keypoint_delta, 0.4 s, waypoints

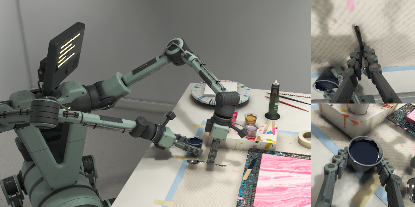R 124 828 1359, 83 50 25, 29 -1 -96, 54. L 173 817 1244, -18 98 3, -17 0 -99, 6. Camera 854, -1 43 90, 100 3 0

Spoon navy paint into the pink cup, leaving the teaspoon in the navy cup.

R500500500501500496498500505 L496440518506501516515501501
